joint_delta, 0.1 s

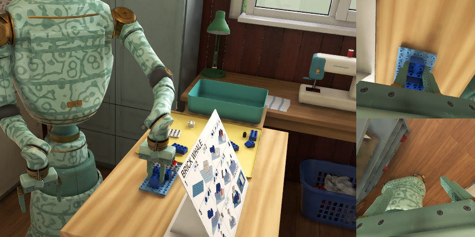R joints 3 -1 -6 96 36 -114 43, 358 -203 713, 0 0 -100, 0 -100 0, 110. L joints 63 11 -62 54 85 -104 19, 568 125 844, 0 0 -100, -77 -64 0, 31. Torso joints 368. Base. Camera 1485 -445 1579, -74 52 -43, 55 84 7

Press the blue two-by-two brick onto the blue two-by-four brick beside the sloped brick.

L500499500498499500499469
